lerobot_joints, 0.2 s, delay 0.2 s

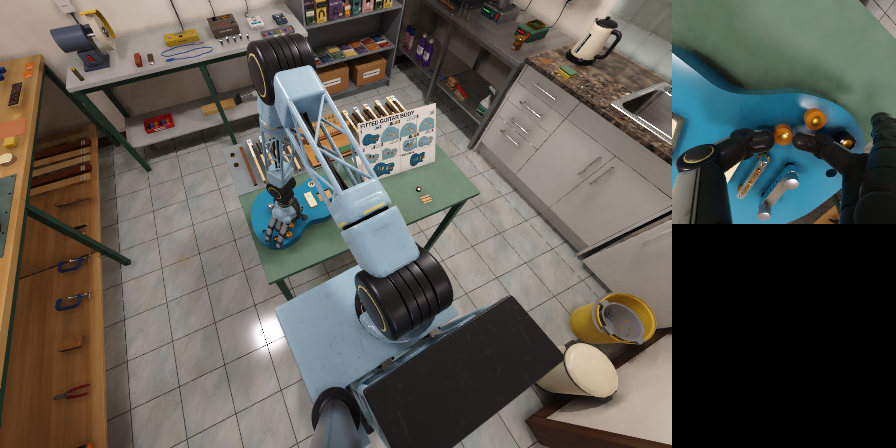R joints -1 65 7 109 -29 7 -84, 614 74 60, -1 4 -100, -45 89 4, 21, tips 0 -24 158, 30 115 165, 0 20 160, -30 115 165. Torso joints 817. Camera -2 172 1111, 43 -23 -87, -48 -88 0
{"j1.pos": -0.6, "j2.pos": 65.1, "j3.pos": 6.6, "j4.pos": 109.2, "j5.pos": -29.4, "j6.pos": 7.5, "j7.pos": -84.0, "grip.pos": 13, "thumb_x.pos": 0.0, "thumb_y.pos": -23.6, "thumb_z.pos": 157.7, "index_x.pos": 30.3, "index_y.pos": 114.9, "index_z.pos": 164.8, "middle_x.pos": 0.0, "middle_y.pos": 20.2, "middle_z.pos": 160.1, "ring_x.pos": -30.3, "ring_y.pos": 115.0, "ring_z.pos": 164.7, "t1.pos": 817.0}

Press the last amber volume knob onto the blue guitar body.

{"j1.pos": -2.9, "j2.pos": 64.5, "j3.pos": 4.9, "j4.pos": 109.6, "j5.pos": -29.0, "j6.pos": 7.2, "j7.pos": -82.8, "grip.pos": 16, "thumb_x.pos": 0.0, "thumb_y.pos": -24.1, "thumb_z.pos": 157.6, "index_x.pos": 30.3, "index_y.pos": 123.7, "index_z.pos": 157.8, "middle_x.pos": 0.0, "middle_y.pos": 22.4, "middle_z.pos": 160.0, "ring_x.pos": -30.3, "ring_y.pos": 124.7, "ring_z.pos": 157.3, "t1.pos": 817.1}
